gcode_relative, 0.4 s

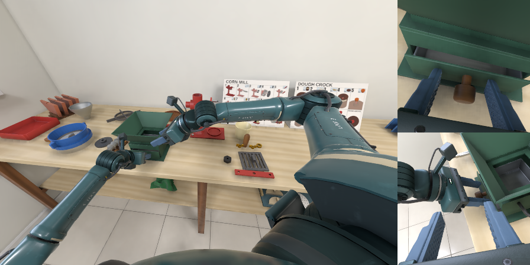R 502 -125 202, 58 57 -58, 69 -72 -1, 52. L 626 -55 40, 60 -45 -66, -60 -80 0, 56. Base. Head -32 36. Camera 103 -46 505, 68 -43 -59, -53 -85 0

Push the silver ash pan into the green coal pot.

T2 G91 G1 X3.4 Y-3.0 Z-0.1
